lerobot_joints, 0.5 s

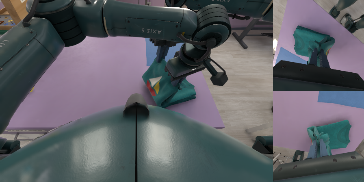R joints 101 29 -101 89 -72 84 36, 471 -102 985, -13 8 -99, 36 -92 -13, 10. L joints 94 -10 -90 90 -94 90 -58, 347 -146 986, 14 -2 -99, -36 93 -7, 9. Torso joints 396. Base. Head 0 57. Camera 99 0 1310, 54 0 -84, 0 -100 0
{"right_j1.pos": 100.6, "right_j2.pos": 29.4, "right_j3.pos": -101.3, "right_j4.pos": 89.5, "right_j5.pos": -71.8, "right_j6.pos": 83.9, "right_j7.pos": 36.1, "right_grip.pos": 9, "left_j1.pos": 94.1, "left_j2.pos": -9.6, "left_j3.pos": -89.7, "left_j4.pos": 90.4, "left_j5.pos": -93.8, "left_j6.pos": 89.6, "left_j7.pos": -58.3, "left_grip.pos": 9, "t1.pos": 396.2, "forward.pos": 0.0, "left.pos": 0.0, "turn_left.pos": 0.0, "pan.pos": -0.1, "tilt.pos": 57.3}

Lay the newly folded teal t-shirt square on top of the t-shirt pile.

{"right_j1.pos": 97.9, "right_j2.pos": 31.8, "right_j3.pos": -102.9, "right_j4.pos": 88.0, "right_j5.pos": -74.3, "right_j6.pos": 82.5, "right_j7.pos": 31.6, "right_grip.pos": 5, "left_j1.pos": 91.1, "left_j2.pos": -13.5, "left_j3.pos": -92.4, "left_j4.pos": 83.6, "left_j5.pos": -96.7, "left_j6.pos": 85.6, "left_j7.pos": -60.9, "left_grip.pos": 4, "t1.pos": 396.3, "forward.pos": 0.0, "left.pos": 0.0, "turn_left.pos": 0.0, "pan.pos": -0.1, "tilt.pos": 57.2}
